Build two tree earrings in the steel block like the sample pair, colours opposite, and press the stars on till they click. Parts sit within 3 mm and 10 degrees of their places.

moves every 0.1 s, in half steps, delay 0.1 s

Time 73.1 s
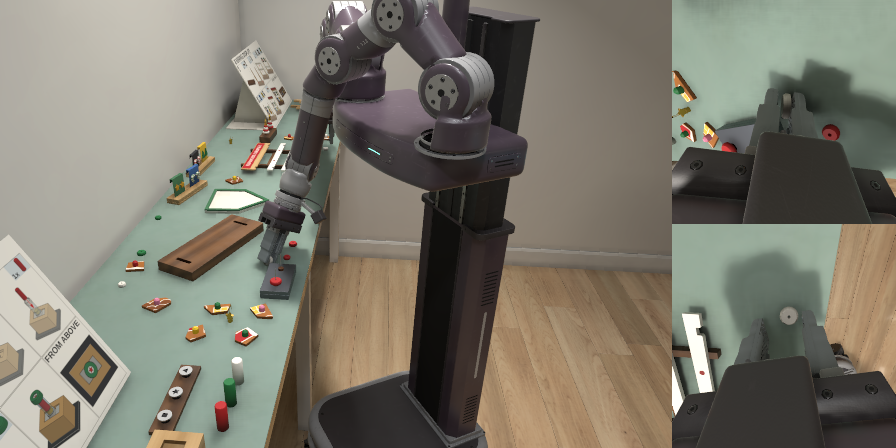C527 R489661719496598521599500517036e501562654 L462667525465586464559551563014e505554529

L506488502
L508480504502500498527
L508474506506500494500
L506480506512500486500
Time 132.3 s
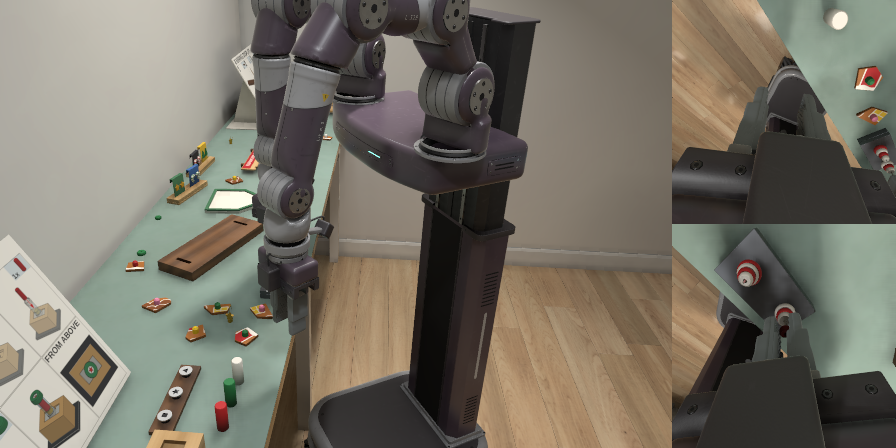C527 R471653510500600500415500552011e477527520 L485641434500600500434500575032e507521454

R502506504
R500506504
R500504502
hold
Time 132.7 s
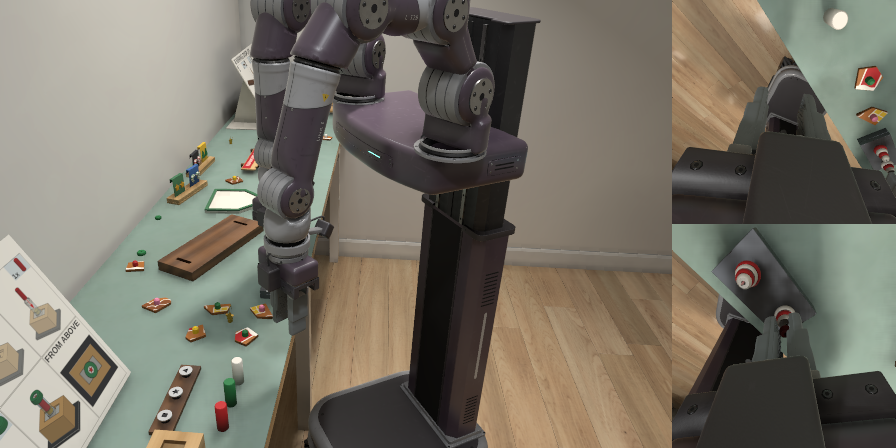C527 R471655510500600500415500552011e477529519 L485641434500600500434500575032e507521454

hold
R502506502
R502512502500500500513
R500508502
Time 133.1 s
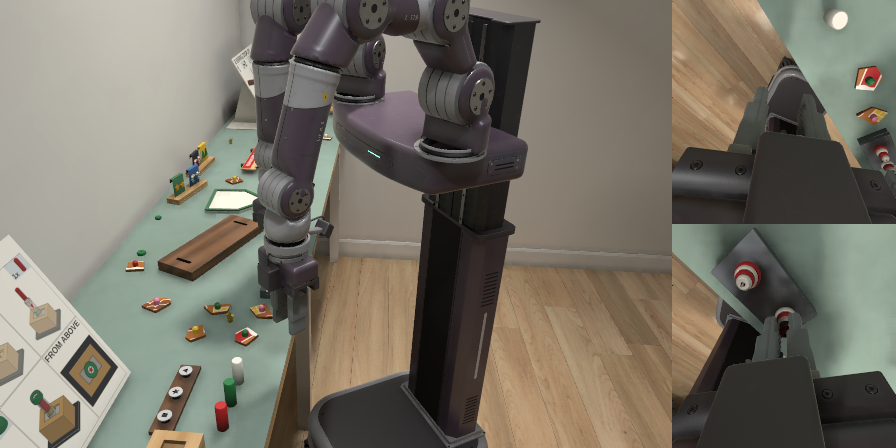C527 R472656510500600500415500552016e477530519 L485641434500600500434500575032e507521454

hold
hold
R502496504
R502482502
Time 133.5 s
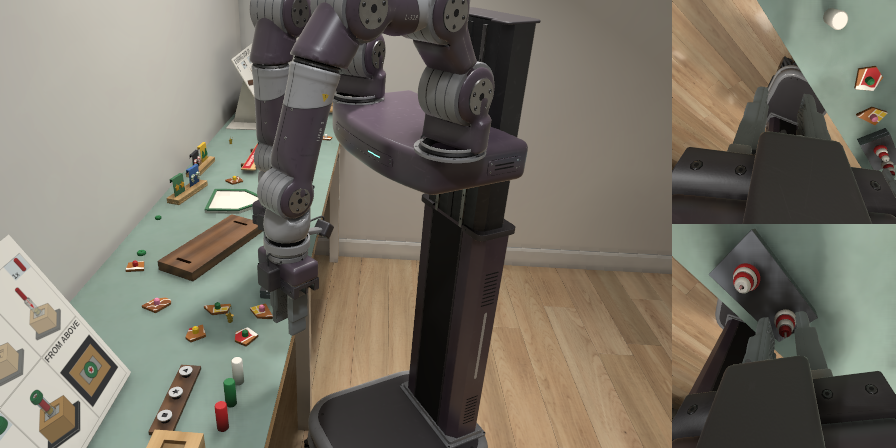C527 R471657510500600500415500552024e476531519 L485641434500600500434500575032e507521454

R498466496500498500503
R483466467500494500500
R468476439500488500505
R457490416500482500500
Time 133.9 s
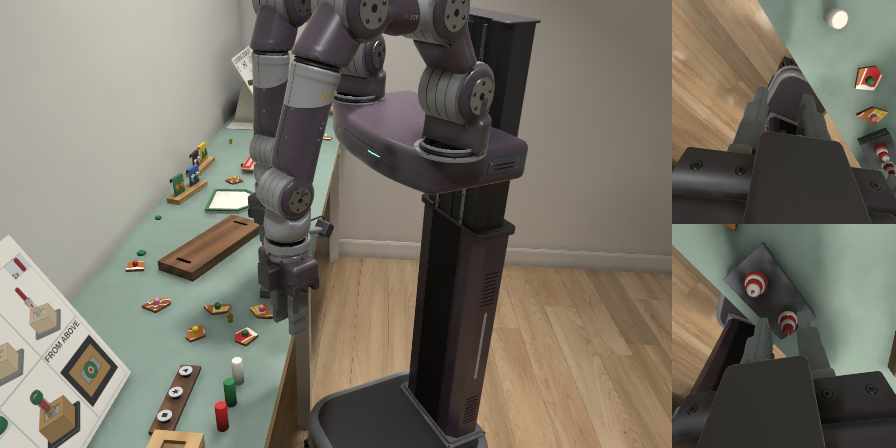C527 R469651505500600500413500549033e477526520 L485641434500600500434500575032e507521454

R451502406500480500500
R447510402498480500500
R451514406498480500500
R459518422498482500500
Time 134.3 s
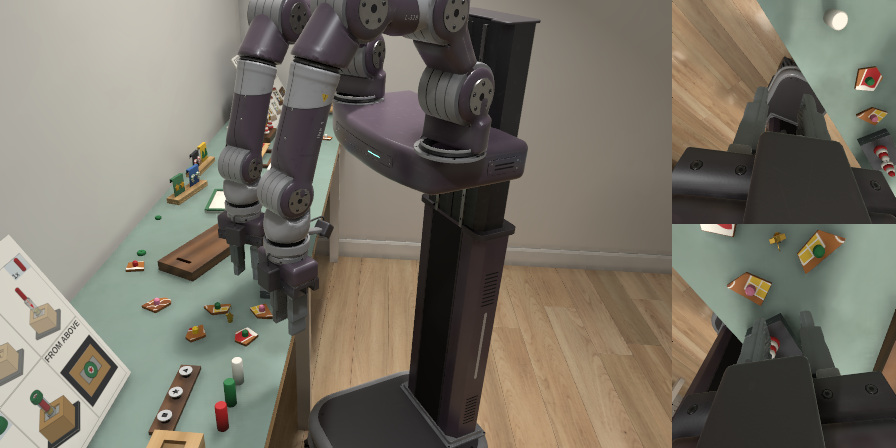C527 R458652484501600500407500535032e476533515 L484642434500600500434500575032e507521454

R468520439498486502500
R481520461498492502500
R491520482
R496512494
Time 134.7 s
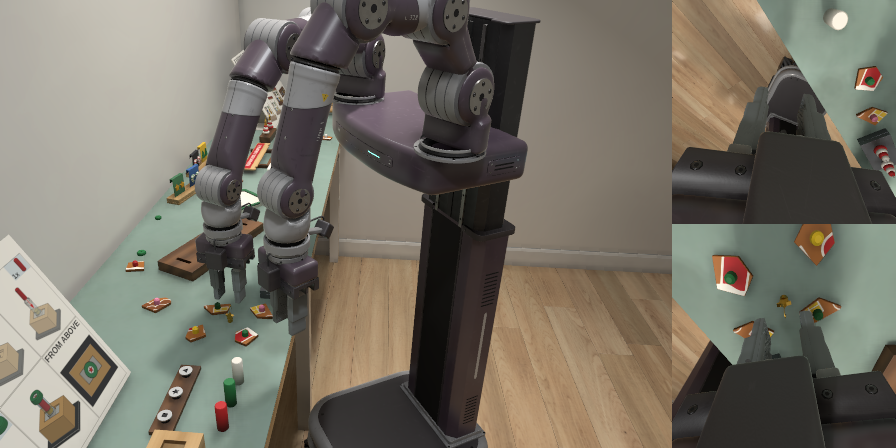C527 R452656472500600501404500527032e474545511 L485641434500600500434500575032e507521454

hold
hold
hold
R500508498500498500495
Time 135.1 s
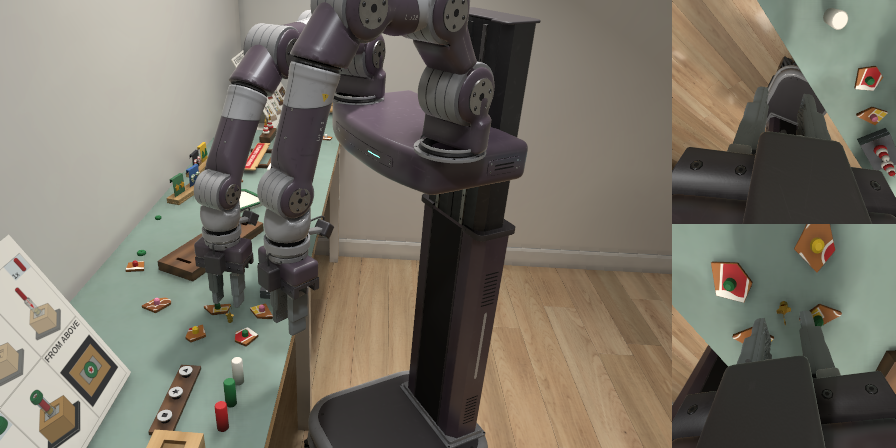C527 R451657471500600500404500527032e474547511 L485641434500600500434500575032e507521454

R500518494500496500500
R500530496
R500534500
R500528502
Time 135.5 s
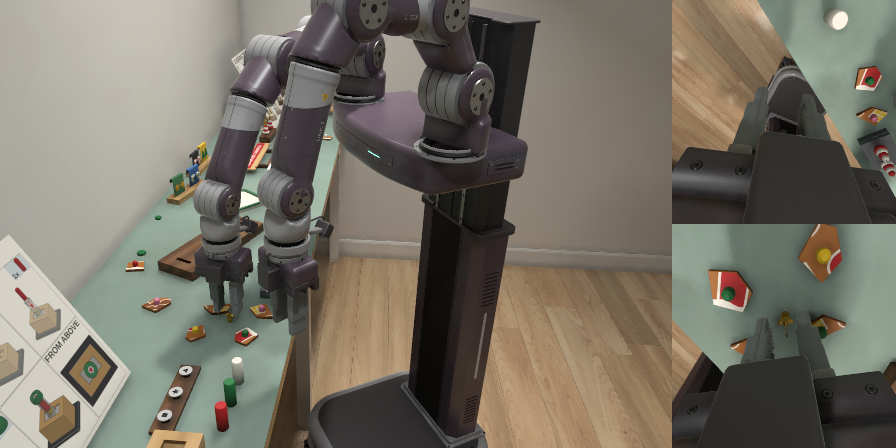C527 R451663470500600501403500525027e474552510 L485642434500600500434500575032e507521454

R500518502
R502512504
R502506502
hold
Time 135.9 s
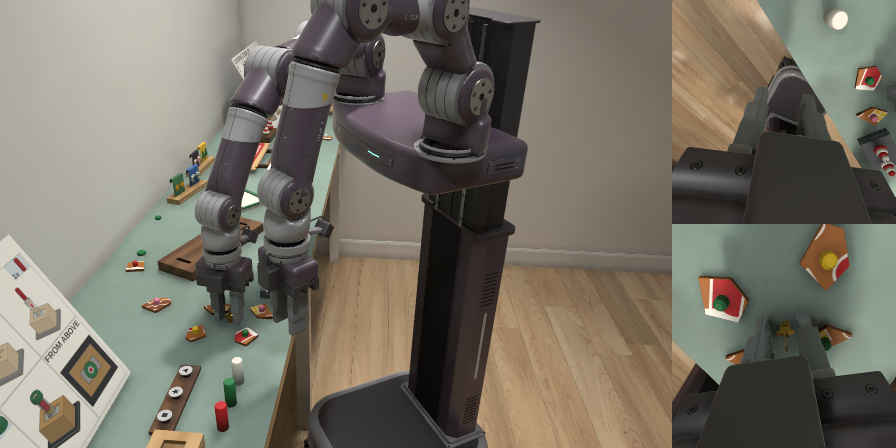C527 R451667470500600500403500525027e474557510 L485641434500600500434500575032e507521454

R500498502498500500473
hold
hold
R502498502
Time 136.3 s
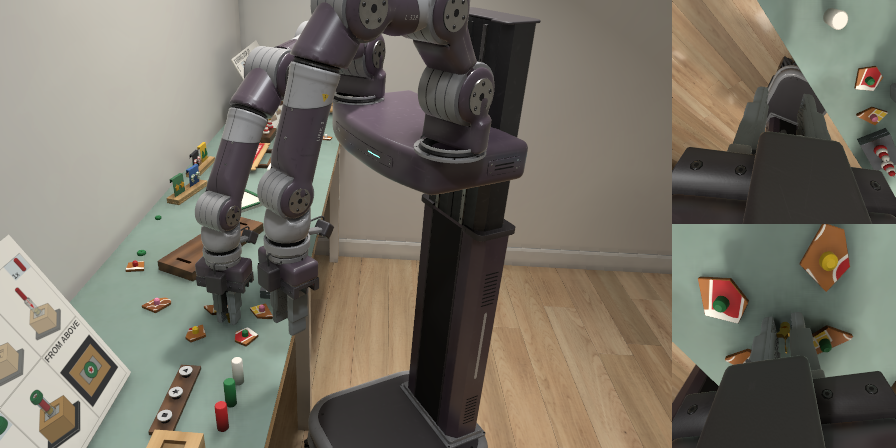C527 R451667470500600500403500525016e473557510 L485641434500600500434500575032e507521454

R502496502
R502480502500498500500
R502458504500494500500
R511440516500476500500
R521432527500456500500
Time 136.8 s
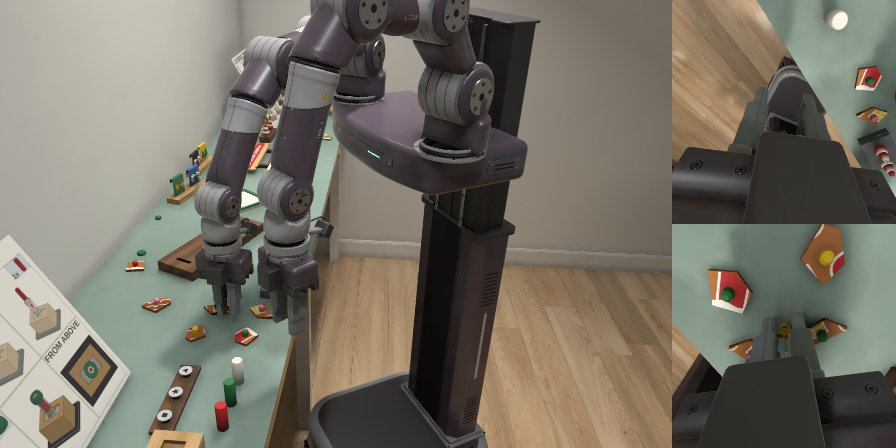C527 R452661470500600499402500521016e474553510 L484642434500600500434500575032e507521454

R529438537502436500500
R534452545502420500500
R536466549502414500500
R536478549502414500500
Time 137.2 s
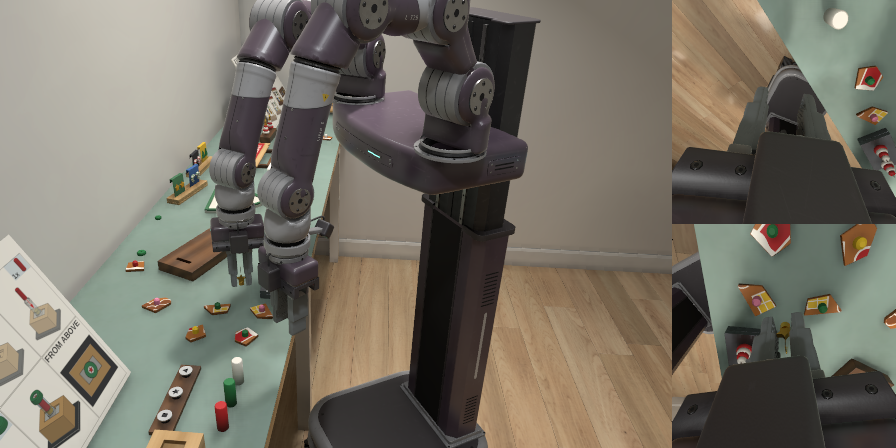C527 R458649478500600499405499470016e477536513 L485641434500600500434500575032e507521454

R536484547502414500500
R536490547500416498500
R536496547500416498500
R534502545500420500500
